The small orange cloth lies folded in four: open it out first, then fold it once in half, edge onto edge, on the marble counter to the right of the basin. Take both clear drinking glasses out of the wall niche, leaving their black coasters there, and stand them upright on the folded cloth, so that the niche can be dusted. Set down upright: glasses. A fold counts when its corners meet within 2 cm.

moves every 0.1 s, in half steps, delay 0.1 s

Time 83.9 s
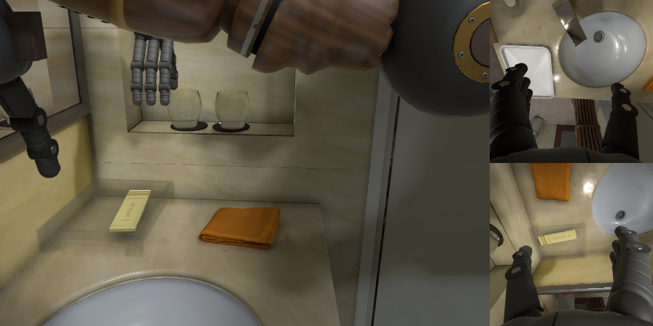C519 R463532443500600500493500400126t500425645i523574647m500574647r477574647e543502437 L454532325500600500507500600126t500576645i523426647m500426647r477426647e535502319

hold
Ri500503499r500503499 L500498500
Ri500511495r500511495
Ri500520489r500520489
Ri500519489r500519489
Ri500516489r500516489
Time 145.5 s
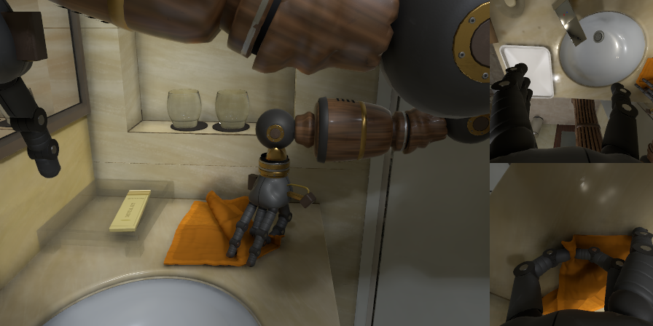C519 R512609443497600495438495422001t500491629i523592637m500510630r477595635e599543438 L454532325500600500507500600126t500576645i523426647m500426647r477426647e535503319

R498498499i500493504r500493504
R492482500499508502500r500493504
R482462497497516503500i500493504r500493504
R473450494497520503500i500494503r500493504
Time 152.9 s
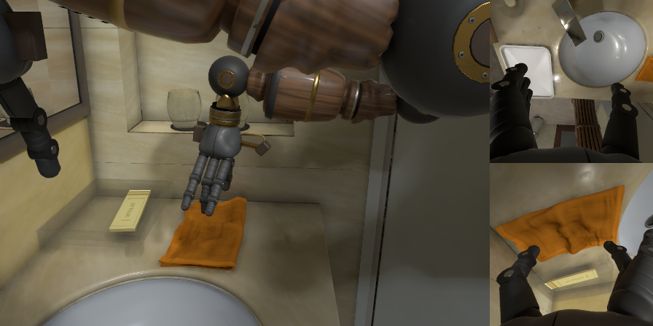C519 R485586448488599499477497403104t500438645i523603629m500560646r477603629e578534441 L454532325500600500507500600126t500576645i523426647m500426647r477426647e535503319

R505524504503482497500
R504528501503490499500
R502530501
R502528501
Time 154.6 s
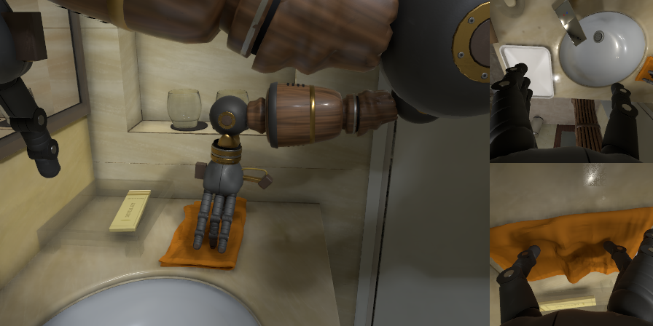C519 R486604449489599500489498401102t500439645i523603629m500559646r477603629e577534440 L454532325500600500507500600126t500576645i523426647m500426647r477426647e535503319

R526500498
R532500497
R532500497
R532500497
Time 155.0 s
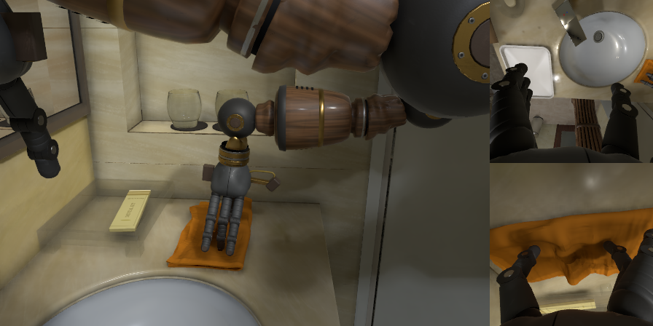C519 R491605448489599500489499401102t500439645i523603629m500559646r477603629e582537440 L454532325500600500507500600126t500576645i523426647m500426647r477426647e535503319

R532500497
R530502497t500500501
R530500497
R530500497
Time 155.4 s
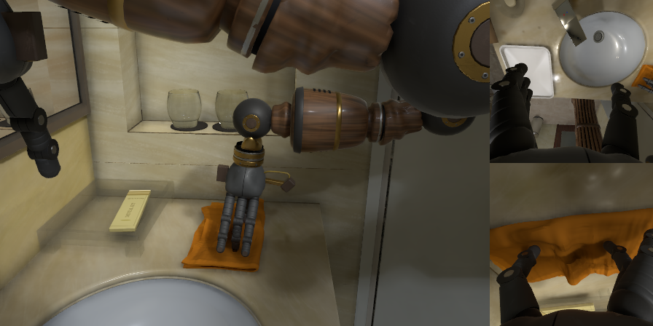C519 R498605447489599500489499401102t500439645i523603629m500559646r477603629e589540439 L454532325500600500507500600126t500576645i523426647m500426647r477426647e535502319

R526502498
R515500500t500501500
hold
hold
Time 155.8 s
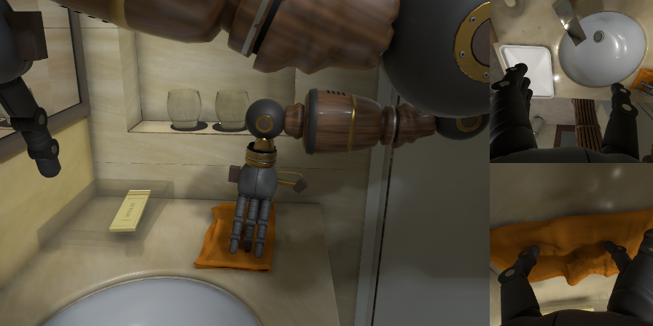C519 R503605447489599500489499401103t500439645i523603629m500559646r477603629e595542439 L454532325500600500507500600126t500576645i523426647m500426647r477426647e535502319

R498500499498500499500
hold
Rt500501500
R500498500
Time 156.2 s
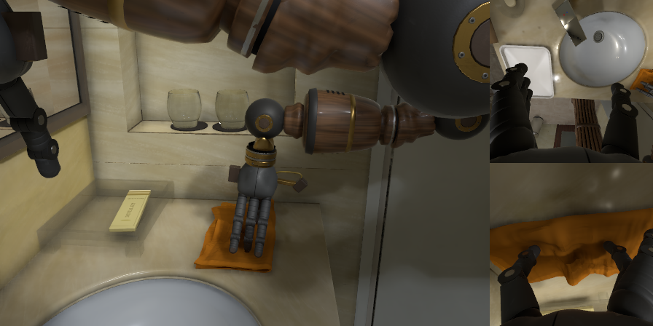C519 R503605447489599499489498401103t500439645i523603629m500559646r477603629e594541439 L454532325500600500507500600126t500576645i523426647m500426647r477426647e535503319

R500484500
R500468500t500504500m500495500
R496458505501508498500t500512500m500488500
R493456508499516496500m500488500
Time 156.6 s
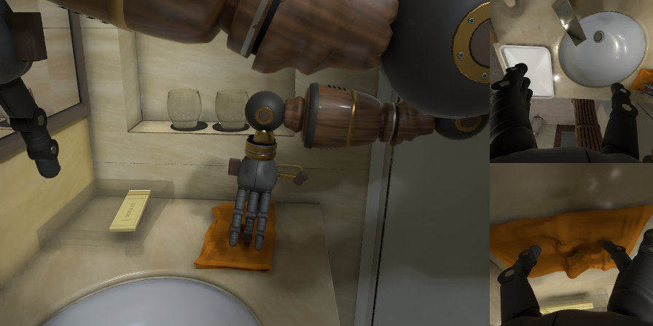C519 R503600447490599499488498401097t500441645i523603629m500556646r477603629e595542440 L454532325500600500507500600126t500576645i523426647m500426647r477426647e535503319

R490454513499522496500m500488497
R486458517499528496500t500505500m500488491
R483470520499532497500t500505500m500486485
R482486524499536497500t500507497m500488488
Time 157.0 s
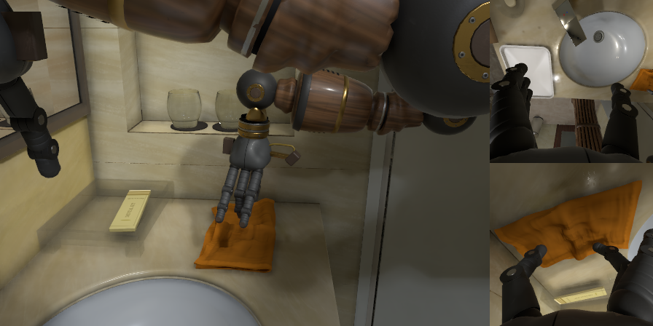C519 R500591450492600501469498405070t500451645i523603629m500539640r477603629e590540442 L454532325500600500507500600126t500576645i523426647m500426647r477426647e535503319

R481496528499540497500t500509493m500489493
R482504530498540499500t500509490m500491498
R480506529500540500500t500512486m500495499
R481508528500540500500t500510489m500496499
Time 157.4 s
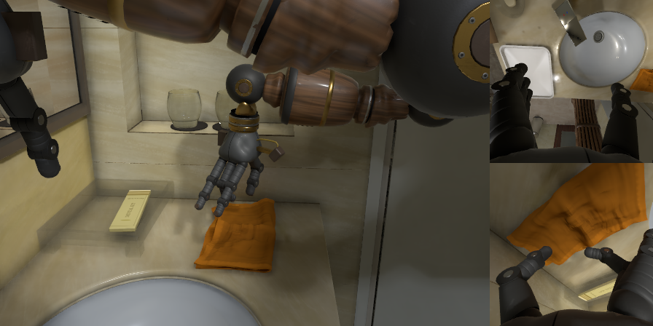C519 R496591457494600501442498419046t500462638i523603629m500525631r477603629e585537446 L454532325500600500507500600126t500576645i523426647m500426647r477426647e535503319

R481506528498538499500t500508494m500498500
R481506528498538499500t500506498
R480506529500540500500t500505500
R482506530500540500500t500498501i500499501m500497499
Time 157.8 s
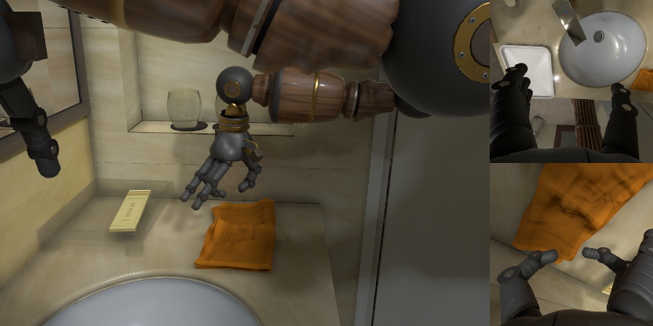C519 R491592463495600502420498440033t500472628i523603629m500523631r477603629e580534449 L454532325500600500507500600126t500576645i523426647m500426647r477426647e535503319

R480506529499540502500t500502501m500500499
R481506528499538502500t500502500m500501500
R483506526498538499500
R484504524498536499500
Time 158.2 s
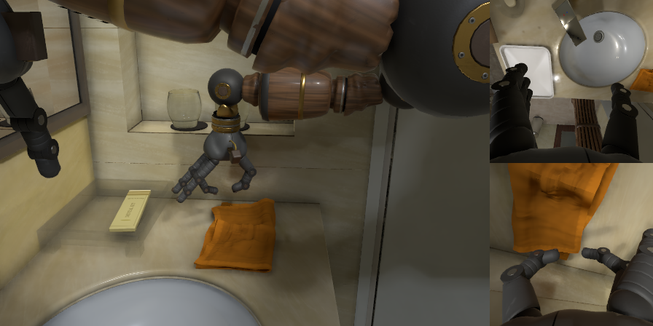C519 R487594469496600503406497467031t500474629i523602630m500523630r477603629e574530452 L454532325500600500507500600126t500576645i523426647m500426647r477426647e535503319

R486504519500526500500i500501499
R492502512500516500500
R496500505500508500500
hold
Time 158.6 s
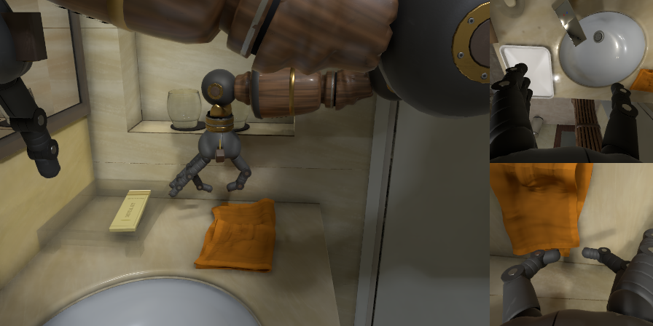C519 R484595473497600503401498485031t500475629i523603629m500523631r477603629e570527454 L454532325500600500507500600126t500576645i523426647m500426647r477426647e535503319

hold
hold
R500518500
R499538502500498500500
R497546501
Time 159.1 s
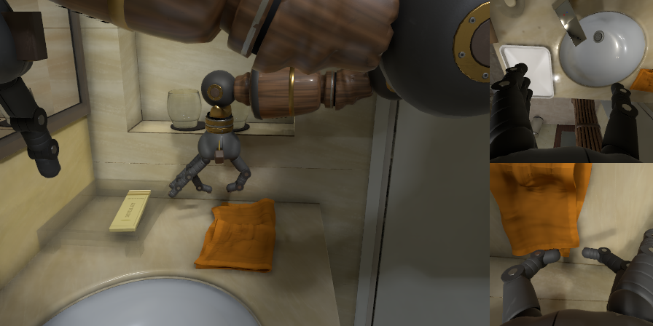C519 R484596473497600503401498485031t500475629i523603629m500523631r477603629e569526454 L454532325500600500507500600126t500576645i523426647m500426647r477426647e535503319

R496544499500498500500
R498534499
R500522500500498500500
R500514500
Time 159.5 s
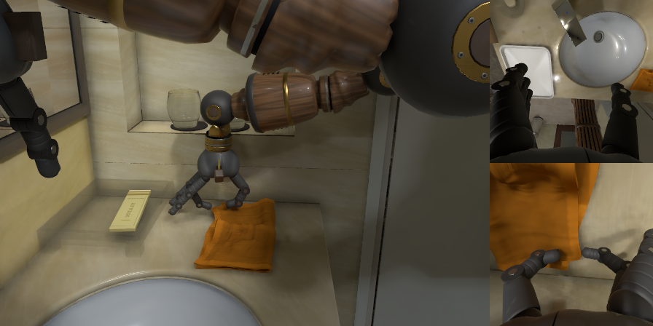C519 R484606473498600503401498484031t500475629i523603629m500523631r477603629e566524453 L454532325500600500507500600126t500576645i523426647m500426647r477426647e535503319

R502512501
hold
hold
Rt500504500m500496500
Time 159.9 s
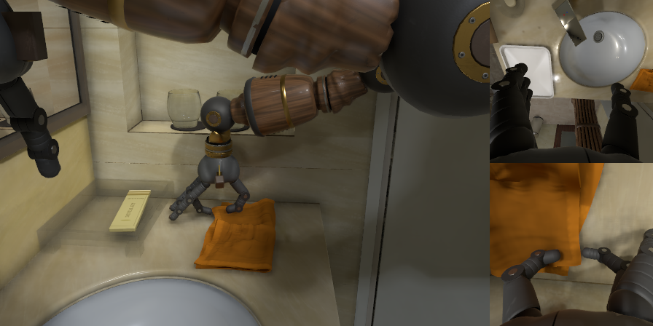C519 R484609473498600503401498483030t500475629i523603629m500523631r477603629e564523453 L454532325500600500507500600126t500576645i523426647m500426647r477426647e535503319

Rt500505500m500495500
R502500501m500495500
Rt500503500m500495500
Rt500503500m500495500
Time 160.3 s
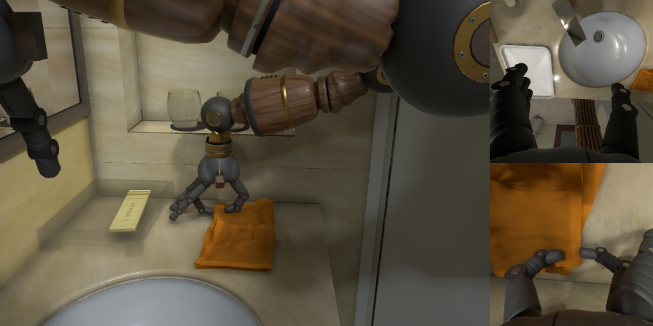C519 R484609473498600503401498483022t500479629i523603629m500518631r477603629e564523453 L454532325500600500507500600126t500576645i523426647m500426647r477426647e535503319

Rm500495500
Rt500503500m500495500
Rt500504500m500495500
Rt500504500m500495500
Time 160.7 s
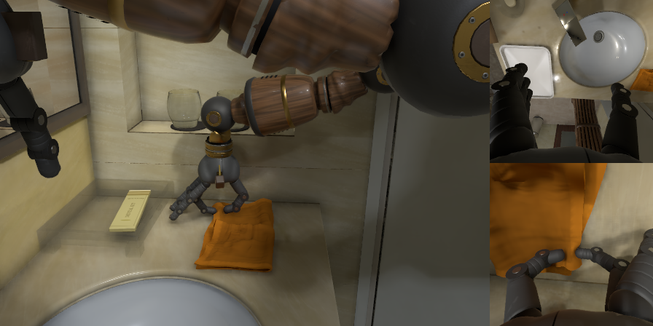C519 R484609473498600503401498483013t500482629i523603629m500513631r477603629e565523453 L454532325500600500507500600126t500576645i523426647m500426647r477426647e535503319

Rt500504500m500495500
Rt500504500m500495500
Rt500505500m500494500
Rt500500499m500498498
Rt500503498i500498502m500493496r500499500
Rt500505497i500494505m500489493r500496503
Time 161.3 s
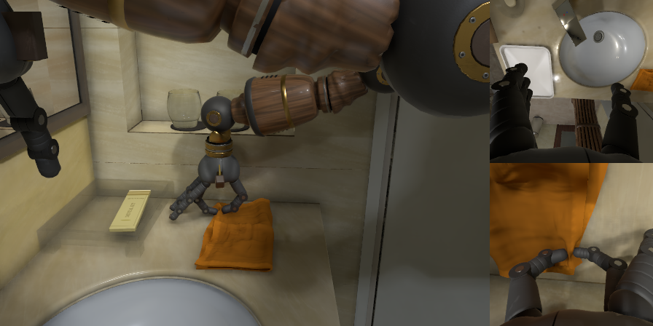C519 R484609473498600503401498483008t500485629i523603629m500510632r477602629e565523453 L454532325500600500507500600126t500576645i523426647m500426647r477426647e535503319

Rt500507497i500494505m500488493r500494505
Ri500494505r500494505
Ri500494505r500494505
R502498501i500494505m500491495r500493505
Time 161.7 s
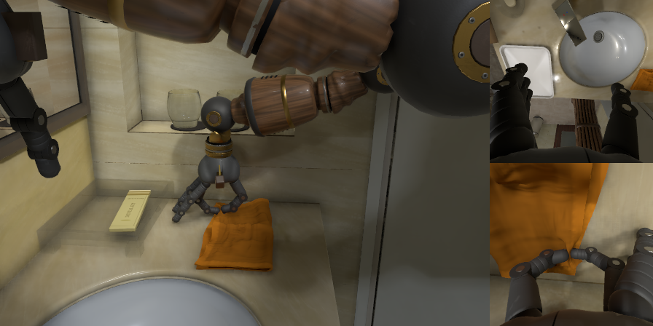C519 R484609473498600503401498483001t500487628i523596634m500506630r477596635e565523453 L454532325500600500507500600126t500576645i523426647m500426647r477426647e535503319

R504498501t500505498i500493505r500493504
Rr500493504
Rr500493504
R503500499i500496503r500493504
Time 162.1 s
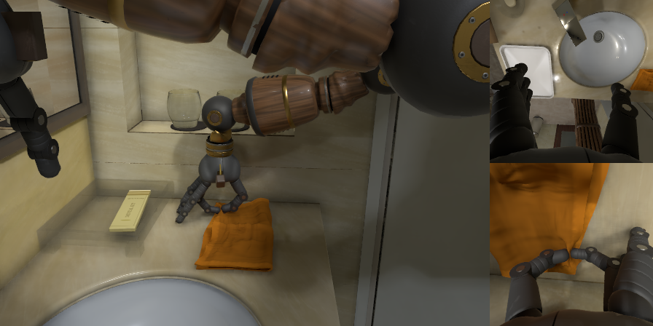C519 R484608474497600502401498483001t500488628i523591639m500506631r477588640e565524453 L454532325500600500507500600126t500576645i523426647m500426647r477426647e535503319

Ri500495503r500493504
R502498501t500505498i500497502m500490494r500493504
R505490504501500498500r500493504
R508478507i500498501
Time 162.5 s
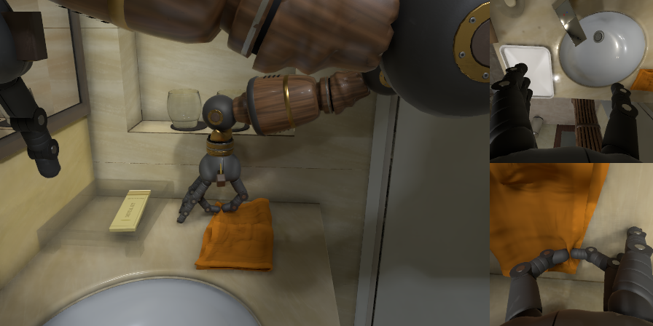C519 R485608474497600503401498483001t500488628i523588641m500506631r477583643e566524453 L454532325500600500507500600126t500576645i523426647m500426647r477426647e535503319

R508470509
R508470509
R508474507i500498501
R505478504i500497501
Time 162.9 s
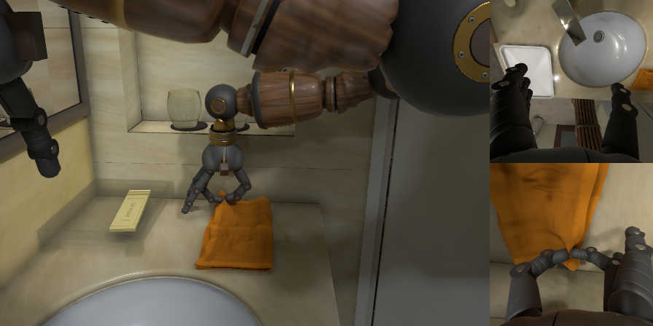C519 R486602475498600503401498483001t500488628i523586642m500506631r477578645e569526455 L454532325500600500507500600126t500576645i523426647m500426647r477426647e535503319

R504488501
Ri500497501
Ri500496502
Ri500495502
R501498503
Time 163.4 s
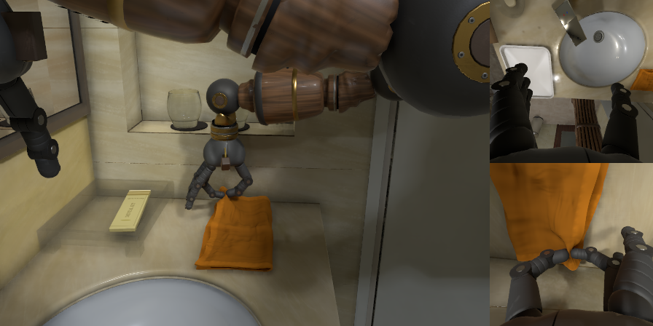C519 R487600476498600503401498483001t500488628i523581644m500506631r477578645e571527455 L454532325500600500507500600126t500576645i523426647m500426647r477426647e535502319

R507502504503506505500
R512506508508512509500
R520510510509518511500
R521512513510520514500
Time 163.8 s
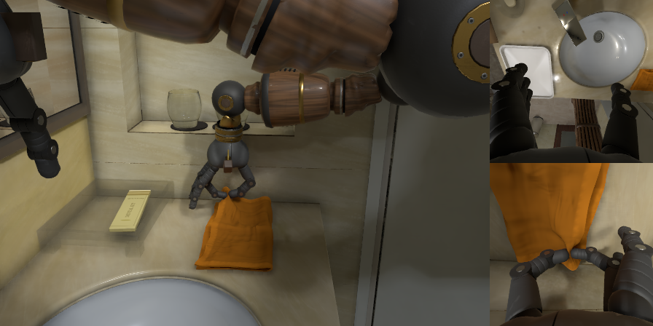C519 R489601477494600507401495490001t500488628i523577645m500506631r477578645e574529456 L454532325500600500507500600126t500576645i523426647m500426647r477426647e535503319

R517516512510516516500
R505516510508510515500
R498516508507504513500
R492514504505500510500
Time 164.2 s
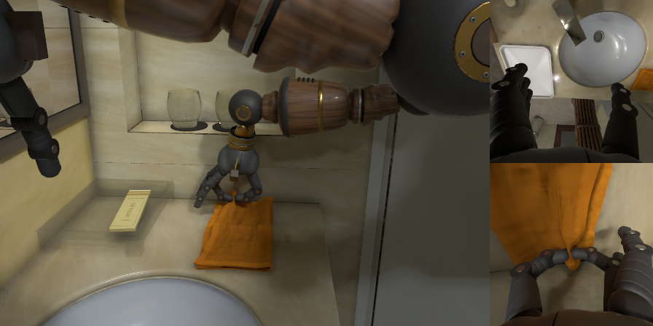C519 R491604480484598514401484500000t500488628i523577645m500506631r477578645e583534455 L454532325500600500507500600126t500576645i523426647m500426647r477426647e535502319

R494508500502500507500
R498502499
hold
hold
R496500501
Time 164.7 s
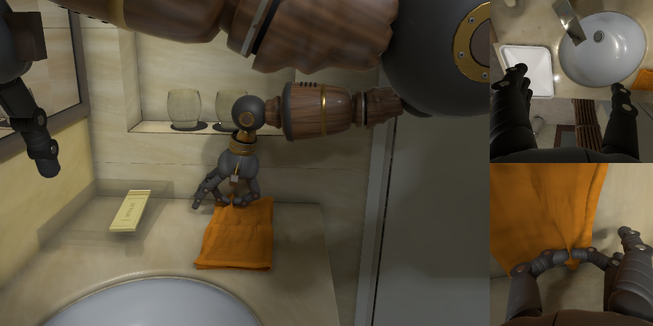C519 R490606480480597516402480499000t500488628i523577645m500506631r477578645e585535455 L454532325500600500507500600126t500576645i523426647m500426647r477426647e535503319

R492500500i500501500
R494500500t500501499i500507497m500497496r500506497
Rt500493501i500517491m500508499r500514492
Rt500488502i500518489m500516500r500520487
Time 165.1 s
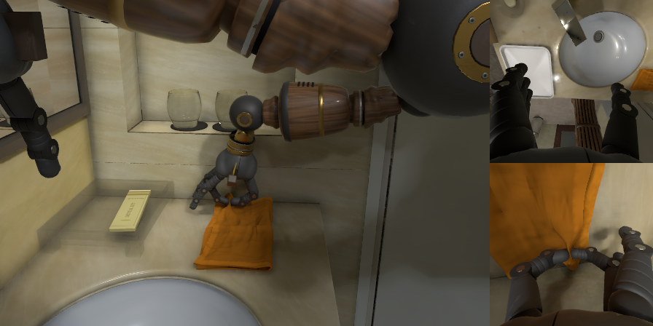C519 R489606480480597516402480499001t500488628i523580644m500506631r477580645e583534455 L454532325500600500507500600126t500576645i523426647m500426647r477426647e535503319

R500498500t500488502i500516488m500516501r500516489
Ri500509493r500511491
Rt500496500i500507495m500504500r500506495
hold
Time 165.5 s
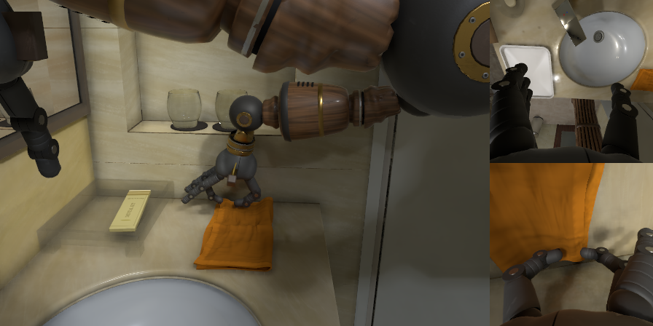C519 R489606480480597516402480499027t500477630i523599632m500522631r477599632e583534455 L454532325500600500507500600126t500576645i523426647m500426647r477426647e535503319

hold
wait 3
R498500499
hold
hold
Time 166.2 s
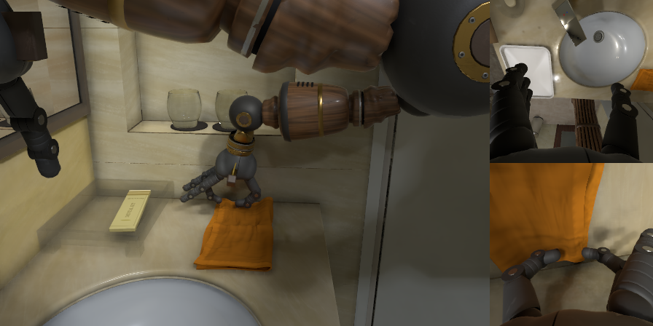C519 R489606480480597516402480499030t500475629i523602630m500523631r477603629e583534455 L454532325500600500507500600126t500576645i523426647m500426647r477426647e535503319

hold
R500490500
R500482500
R497472501
